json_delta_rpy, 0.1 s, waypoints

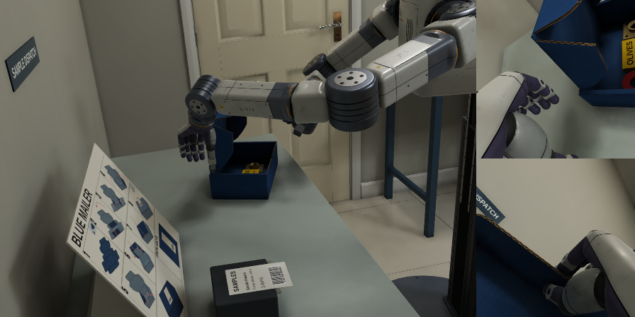R 601 -29 1029, 98 -4 -17, 18 11 98, 0, tips 16 41 124, 17 54 126, 5 53 124, -13 50 122, -28 49 109. L 666 176 947, 0 0 -100, -43 90 0, 70, tips 16 -4 125, 21 -89 125, 4 -90 125, -13 -89 122, -28 -91 108. Base. Camera 514 1348 1440, 6 -92 -39, -100 -2 -9

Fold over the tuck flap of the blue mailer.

{"right": {"position": {"x": 4.3, "y": -1.2, "z": -20.1}, "rotation": {"roll": -0.5, "pitch": -13.7, "yaw": 0.0}, "thumb": {"thumb_x": -0.1, "thumb_y": 14.7, "thumb_z": -5.9}, "index": {"index_x": 2.6, "index_y": -17.1, "index_z": -6.8}, "middle": {"middle_x": -0.2, "middle_y": -3.0, "middle_z": -0.8}, "ring": {"ring_x": 0.6, "ring_y": -4.8, "ring_z": -2.1}, "little": {"little_x": 0.2, "little_y": -0.4, "little_z": -0.1}}, "left": {"position": {"x": 1.2, "y": 1.1, "z": -1.0}, "rotation": {"roll": 0.1, "pitch": -0.3, "yaw": 0.3}, "thumb": {"thumb_x": 0.0, "thumb_y": -0.1, "thumb_z": 0.0}, "middle": {"middle_x": 0.0, "middle_y": -0.1, "middle_z": 0.2}, "ring": {"ring_x": 0.0, "ring_y": 0.0, "ring_z": -0.3}, "little": {"little_x": 0.0, "little_y": 0.1, "little_z": 0.0}}}
